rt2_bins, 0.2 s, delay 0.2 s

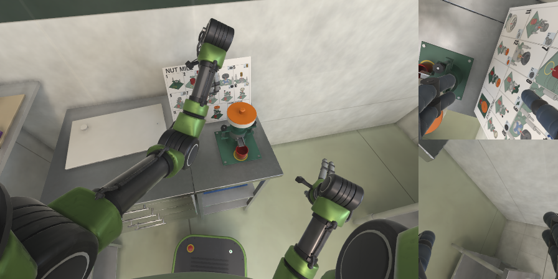R 388 -392 107, 69 -38 -62, 55 -30 78, 126, tips 0 -75 146, 12 74 147, -12 74 147. L 696 51 275, -1 1 -100, 87 49 -1, 80, tips 0 49 146, 12 -48 147, -12 -47 147. Base. Camera 104 4 778, 54 4 -84, 7 -100 0

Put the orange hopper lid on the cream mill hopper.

1 128 128 128 128 128 128 0 128 128 128 128 128 128 128 128 128 128 128 128 128 128 128 93 128 128 128 128 128 128 128 128 128 128 128 128
